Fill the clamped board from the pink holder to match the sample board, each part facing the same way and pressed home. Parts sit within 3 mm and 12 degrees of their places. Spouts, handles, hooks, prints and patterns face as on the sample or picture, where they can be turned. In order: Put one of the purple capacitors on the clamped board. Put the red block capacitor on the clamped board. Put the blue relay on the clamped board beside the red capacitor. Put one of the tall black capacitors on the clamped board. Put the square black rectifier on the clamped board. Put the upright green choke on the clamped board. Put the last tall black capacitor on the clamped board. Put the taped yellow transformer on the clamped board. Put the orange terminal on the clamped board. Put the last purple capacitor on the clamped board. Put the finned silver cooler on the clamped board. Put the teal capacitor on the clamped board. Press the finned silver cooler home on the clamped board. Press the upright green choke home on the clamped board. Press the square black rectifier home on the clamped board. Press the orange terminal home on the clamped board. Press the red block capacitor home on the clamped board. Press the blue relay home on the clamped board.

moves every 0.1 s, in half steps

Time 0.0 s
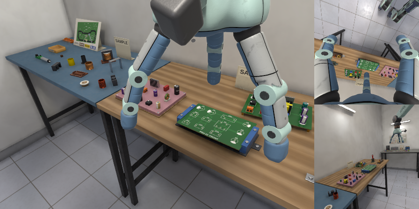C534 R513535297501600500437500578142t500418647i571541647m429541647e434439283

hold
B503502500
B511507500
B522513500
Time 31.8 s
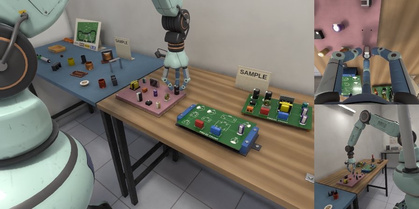C534 R515605437500600500594500534025t500480647i518511647m481510647e480476391

R500504500t500506500i495497500m505497500
Rt500506500i495497500m505497500
Rt500506500i495497500m506497500
Rt500506497i492495496m509495496
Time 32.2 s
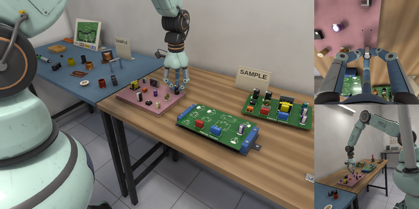C534 R515604437500600501594500535018t500484648i515509648m485509648e481476391

Rt500516490i478487485m522487485
Rt500526483i467481473m532481473
Rt500528481i465481470m534481470
Rt500527482i466481471m534481471
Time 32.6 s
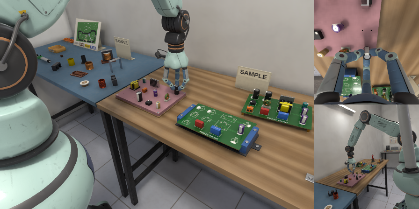C534 R515605437500600501594500535014t500486646i514508646m486508646e481477391

hold
R500498500t500526483
R500488500
R502478496
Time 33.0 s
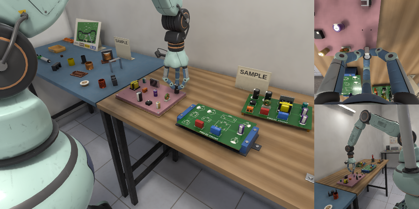C534 R515603437500600501594499535014t500486646i514508646m486508646e480476391

R511468482
R521466464
R535476440
R547492421501500499500
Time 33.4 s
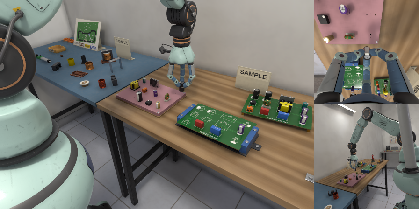C534 R521597427501600501594499535014t500486646i514508646m486508646e481471385

R553500410
R554500409
R550500416500500500500
R541500432
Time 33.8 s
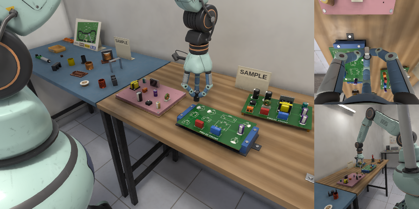C534 R532597409501600502594498535014t500486646i514508646m486508646e487468375

R526502454
R514506476
R506508492
R501506499
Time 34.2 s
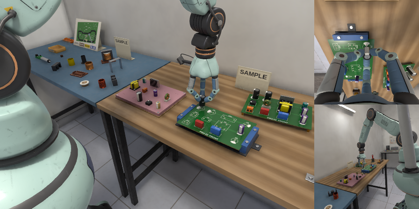C534 R535599404501600502594498535014t500486646i514508646m486508646e489468372

hold
hold
hold
R497506503500504497500
R493512504i465482471
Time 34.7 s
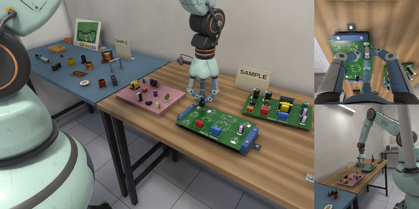C534 R535599404502600502594498533014t500486646i514508646m486508646e489468373

R494512503500504497500
R499510499
R504506496
R506502497
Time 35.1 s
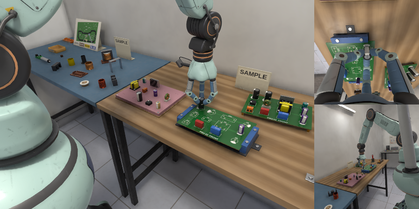C534 R535601404503600502595497532014t500486646i514508646m486508646e490469373

R501500501
R497500506
R497502503
R501504499
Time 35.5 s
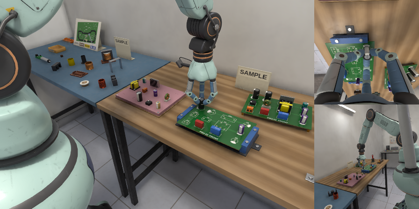C534 R534601405503600502595497532014t500486646i514508646m486508646e490469374

R501504499
hold
hold
R500510500t500525484i465481470
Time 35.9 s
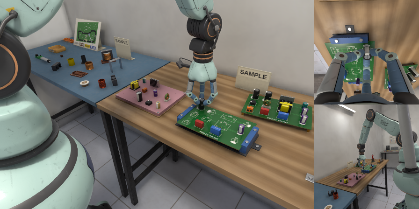C534 R535602404503600502595497532014t500486646i514508646m486508646e490470374

R500518500
R500524500
R500530500t500526483i467481472
hold
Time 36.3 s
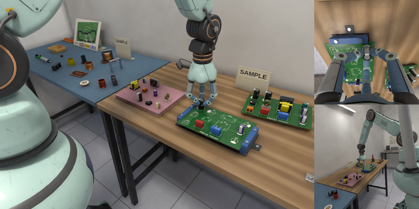C534 R535603404504600502595496532014t500486645i514508645m486507646e490470374

hold
hold
R500514500t500514493i481489489m519489489
R500502500t500500501i499500500m501500500
R500500500t500498500i501501500m499501500
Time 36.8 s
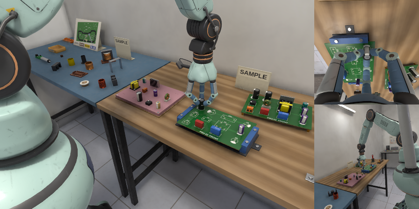C534 R535602404503600502595496532017t500484646i515509646m485508646e490470374

R500498500t500496500i503502500m497502500
R500490500t500490500i508505500m491505500
R500480500t500488500i510505500m490506500
R494472503500502500500t500492501i507504501m493504501
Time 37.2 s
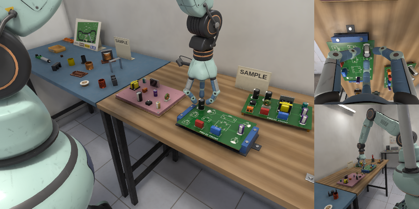C534 R534599404503600502595497532037t500473646i523513646m476513646e489468373

R481470506500506500500
R454480515501514501500
R425494526500522503500
R401498535500528503500m501500500
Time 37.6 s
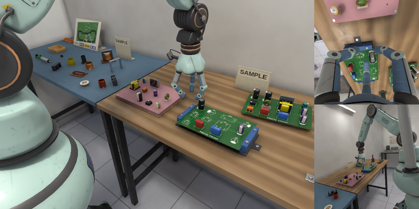C534 R522596409502600502598497519041t500472646i525515647m475514647e483463374

R387500540500532503500
R384500540500534503500
R385502538500536503500
R397510536500532503500
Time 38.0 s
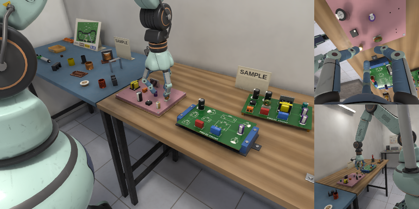C534 R497596417501600501600499494041t500472646i525515647m476514647e472459379

R414520531500526503500
R444536519500518503500
R470546509500510503500
R489540502
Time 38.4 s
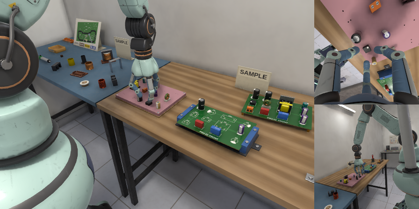C534 R486604421500600501599500483041t500472646i525515647m476514647e469462386

R497528500
R500514500
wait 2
R500500500
Rt500505500i495497500m505497500
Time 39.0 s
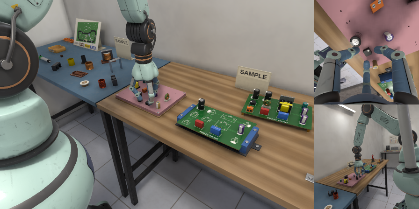C534 R486607421500600501599500483041t500472646i525515647m476514647e470465388

R501504499
R501510499t500505500i495497500m505497500
R501516499500500497500t500505500i495497500m505497500
R501518499t500505500i495497500m505497500
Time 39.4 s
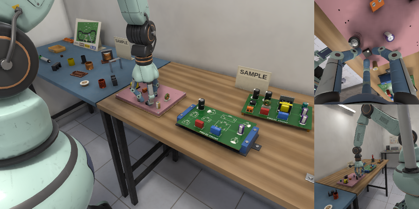C534 R487609421501600501599500483027t500478647i519511647m481511647e470466389

R500512500500500500500t500505500i495497499m505497499
Rt500505500i495497499m505497499
Rt500503499i496497498m505497498
Rt500510495i487492493m514492492
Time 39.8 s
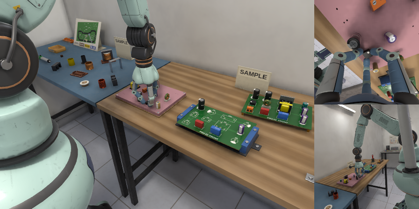C534 R487610420501600501599500483021t500482647i516509647m484510647e471467390

Rt500517491i479488487m522487486
hold
Rt500512493i484492491m517489490
Rt500512494i485492492
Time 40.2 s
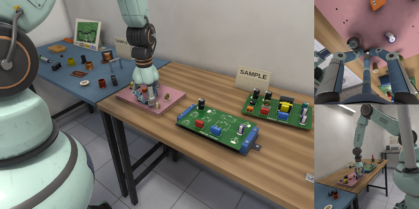C534 R487610421501600501599500483018t500483646i514508646m485509646e471467390

hold
hold
R501488499
R506474497500496500500
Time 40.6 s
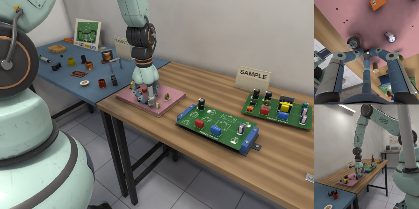C534 R487609420501600501599500483018t500483646i514508646m485509646e471467389

R517458489500482500500
R532452479500462500500m516488490
R555464465499438499500
R575484455497418500500t500514493i484492491m517487489
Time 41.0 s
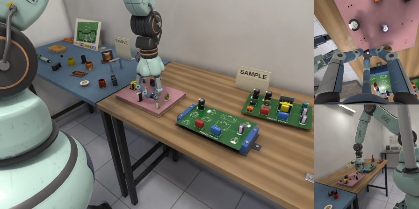C534 R494600416501600501599499511018t500483646i514508646m485509646e471461382

R585498451497408500500t500516492i482490489m520486487
R588500445499402499500t500517491i480489487m522485485
R590500444499400499500t500518490i479488486m523485484
R587500447497402500500i479489487
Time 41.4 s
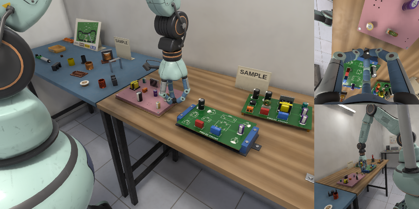C534 R513600404501600501569499573017t500483646i514508645m485509646e480462375

R578502452497412500500
R567504460499424499500
R543510473499450499500
R523518487499474499500
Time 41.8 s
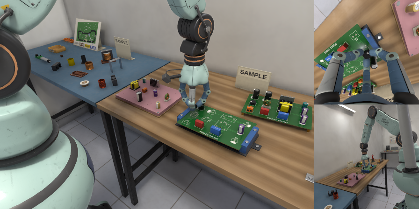C534 R527601396501600500522500598017t500483646i513508645m485509646e487465371

R510520496499488499500t500515492i483490490m520485487
R501516499t500512494i487492493m516487490
R497508500500500500500
hold
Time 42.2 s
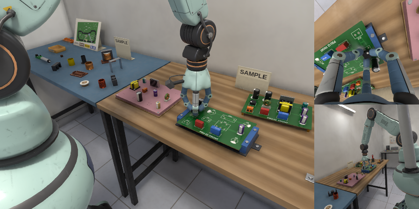C534 R528604395502600499517500599018t500482646i514508645m485508646e489467371

R500500500i486493493
hold
hold
R499506501
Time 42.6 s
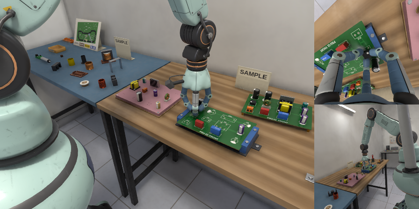C534 R528604395502600500517500599018t500482646i514508646m485508646e489467371

R494510503497500500500
R496510501
R501508499
R506504500
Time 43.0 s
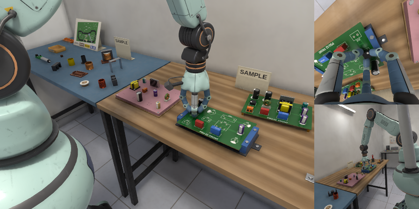C534 R528606395502600498517501599018t500482646i514508646m485508646e490469372

R504502504
R500500503t499514493i485492492m517487489
R496500501t499517492i483491491m519486488
R497502500t499515493i485492492m518487489
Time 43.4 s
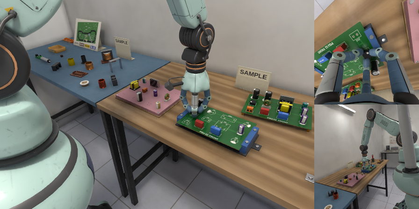C534 R528606396502600498517501599017t500482646i513508646m485508646e490469373

R501506499t499514493i487493493m516488490
hold
Rt499515493i486493492m517487489
Rt499517492i484491491m520486487
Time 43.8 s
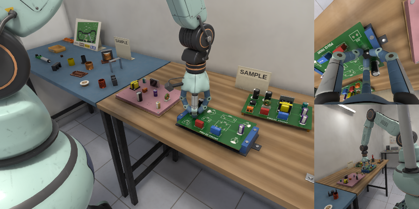C534 R528607396502600498517501599018t500482646i513508646m484508646e490469373

Rt499519490i482490489m522485485
Rt499515493i485492492m518488489
R500504500t500505498i495497498m506496497
R500506500t500499500i501501500m499500500
Rt500497500i503502500m497501500
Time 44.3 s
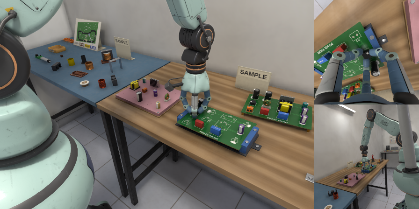C534 R528607396502600498517501599019t500481646i514508646m484508646e490469373

R500500500t500495500i504503500m496502500
R500488500t500494500i507504500m494504500
R501474501500498500500i508504501
R497452506500496500500t500499500i504502501m498502500
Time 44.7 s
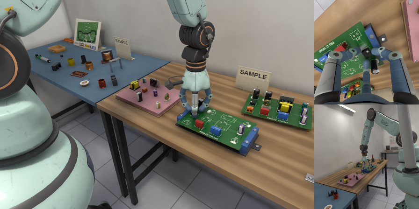C534 R528605396502600499516501599032t500475646i520512646m479512646e489468372

R488438517500492500500
R472454540500480500500
R454476568501468501500
R440494586503460503500
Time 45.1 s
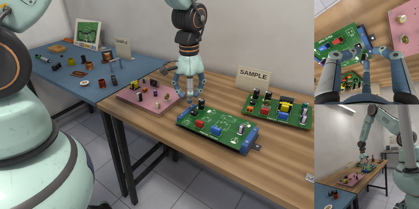C534 R523595402502600499506501600034t500475646i522512647m478512646e481462373

R434500597503454503500
R437504591501456501500
R446508577501462501500
R464518550501476501500
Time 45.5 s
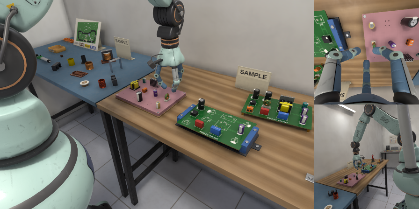C534 R508596423501600500471500596034t500475646i522512647m478512646e475464382

R483528526501488501500
R494528508
R499520501
R500512500
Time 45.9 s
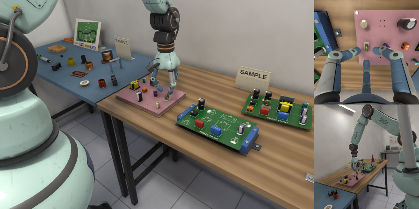C534 R506601427500600500465500594034t500475646i522512647m478512646e476467386

hold
hold
hold
R500506500t500504500i496498500m503498500
R500516500
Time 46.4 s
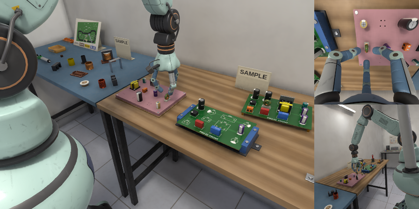C534 R506602427500600501466499594033t500475646i522512647m478512646e476468386

R501524499t500504500i496498500m503498500
R501528499t500504500i496497500m504498500
R500518500t500504500i496497500
R500508500t500504501i496497500m504498501
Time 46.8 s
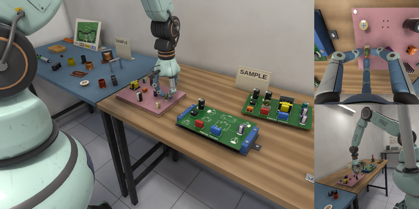C534 R506607427500600501466499594021t500482646i516509647m483510646e478471388

Rt500504501i495498500m504498501
R500500500t500505500i495498500m504498500
Rt500506500i495498500m505497500
Rt500504500i497498500m505497500
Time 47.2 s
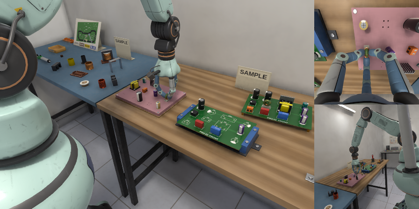C534 R506607427500600501466499594012t500486647i512507647m487508647e478471388

Rt500502499i498498499m502499499
Rt500506496i492495495m507496495
Rt500511494i486491491m513493492
Rt500514493i483489489m516491490
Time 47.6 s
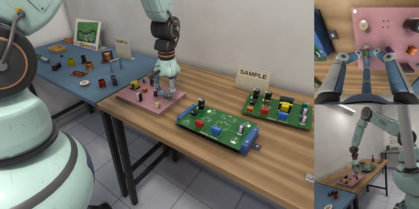C534 R506607427500600501466499594009t500488647i510507647m489506646e478471388

R500498500t500513493
R500488500
R503474497500504500500
R512460483500518500500
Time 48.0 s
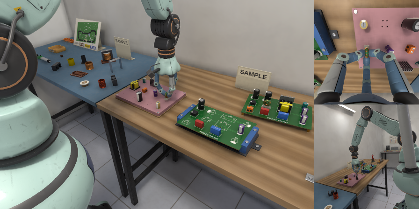C534 R506604427500600501467499594007t500489646i510507647m489506646e477469387

R525452468500536500500
R542466445500562500500
R557488426499582499500
R567498419499594499500
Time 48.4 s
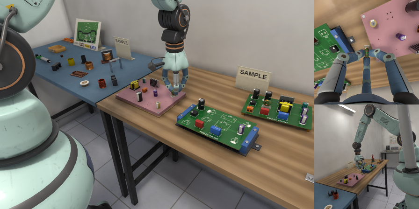C534 R515597416501600501509499600007t500489646i510507647m489506646e479464379

R565500418500596500500
R565500415500598500500
R565500415499598499500
R561502424499588499500
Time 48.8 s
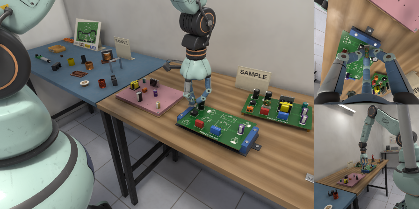C534 R529597397501600500573499568007t500489646i510507647m489506646e486464370

R549504438499572499500
R533508459499548499500
R516512479499524499500
R506514492499510499500
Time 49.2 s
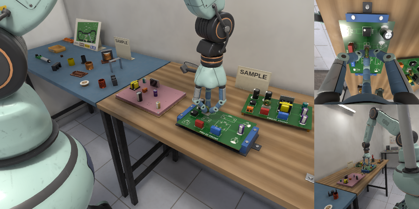C534 R537599388501600500593499535007t500489646i510507647m489506646e491466366

R501514499
hold
hold
hold
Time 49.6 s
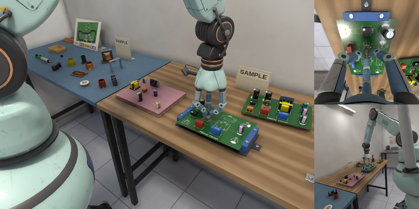C534 R537601387502600499594499534007t500489646i510507647m489506646e492467366

R497506500501498499500
R497512500503496500500
R499512499
R501508499i484488489
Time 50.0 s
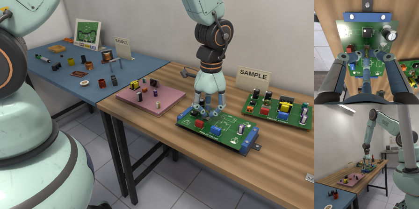C534 R537603387502600500593498536007t500489646i510507647m489506646e493468366

R504504499
R504502499
R500502503
R496502504
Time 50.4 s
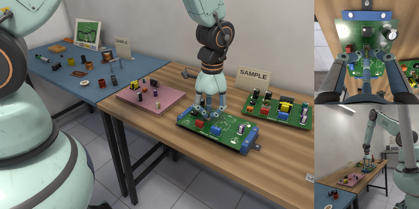C534 R538603387502600501593498536007t500489646i510506646m489506646e493468366

hold
R499504499
hold
R500502500
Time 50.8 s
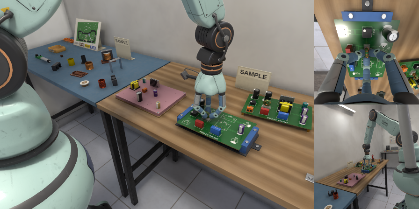C534 R537604387502600500593498536007t500489646i510506646m489506646e493468366

hold
hold
R500504500t500506497i492494495m507496496
R500506500t500499500i499500500m501500500
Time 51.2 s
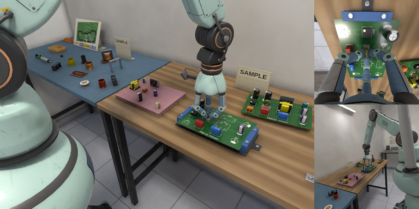C534 R537604387502600500593498536007t500488646i510506646m489506646e493469366

R500504500t500498500i502501500m498501500
R499498501t500496500i504502500m497502500
R499488501t500490500i510505500m491505500
R500476500t500484500i514507500m485509500
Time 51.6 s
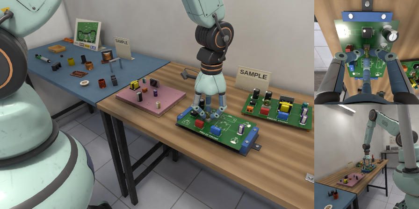C534 R537603387502600500593498536018t500483646i515509647m485509646e493468366

R500466500t500489500i511505500m490506500
R496464504500496500500i506503500
R480478513500488500500
R461492525500476500500
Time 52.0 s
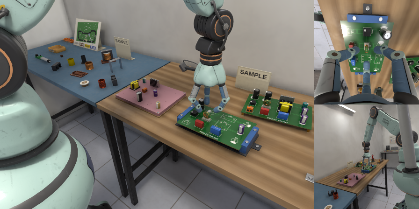C534 R535597389502600501592498539041t500472647i525514647m475514646e489464365

R435500544500458500500
R414500560500444500500
R400500568499438501500
R398500570499436501500
